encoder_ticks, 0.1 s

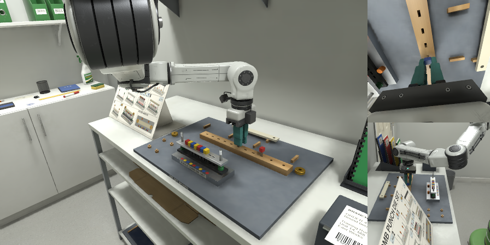R joints -65 70 97 100 -69 -87 53, 752 79 59, 0 0 -100, 100 -1 0, 15. Torso joints 486. Base. Camera 169 -333 443, 58 71 -40, 75 -66 -7
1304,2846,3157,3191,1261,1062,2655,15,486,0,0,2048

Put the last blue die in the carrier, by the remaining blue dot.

1303,2867,3132,3212,1236,1036,2646,0,486,0,0,2048
